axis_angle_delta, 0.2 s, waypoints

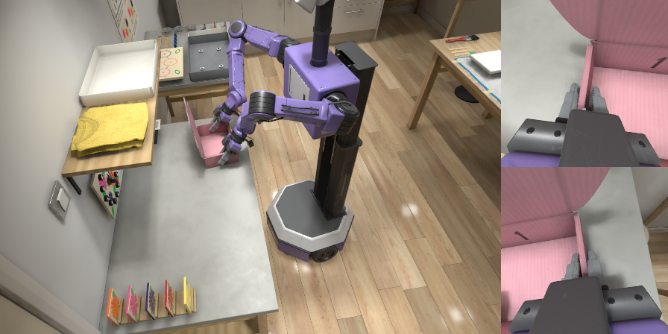R 476 -246 41, 68 -7 -73, -5 -100 5, 15. L 486 -19 33, 67 10 -73, -4 -98 -17, 24. Base. Camera 616 1045 1150, -16 -65 -74, -95 30 -6

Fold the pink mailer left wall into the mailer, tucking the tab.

right position: 0.2 -0.2 -1.6; rotation: -0.99 0.07 -0.10 5.0; gripper: 1.0
left position: 0.2 0.1 -0.7; rotation: 0.07 -0.99 -0.14 1.0; gripper: 2.3
base: 0.0 0.0 0.0
